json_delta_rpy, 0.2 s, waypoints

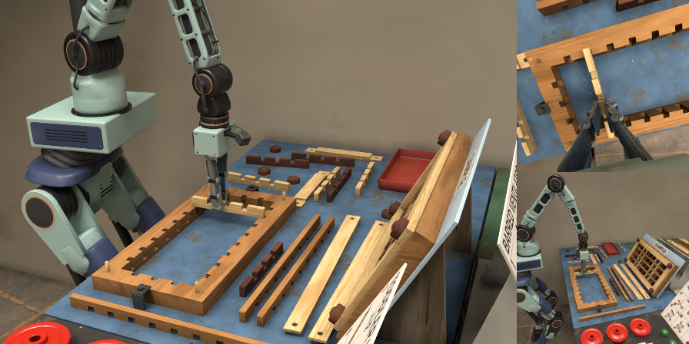R 375 -103 57, -1 0 -100, -11 -99 0, 11. Base. Camera 871 -1296 658, -29 88 -38, 95 30 -3

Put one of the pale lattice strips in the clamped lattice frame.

{"arm": {"position": {"x": 0.7, "y": -0.4, "z": -1.1}, "rotation": {"roll": 0.0, "pitch": 0.0, "yaw": -0.5}, "grip": 0.00}}
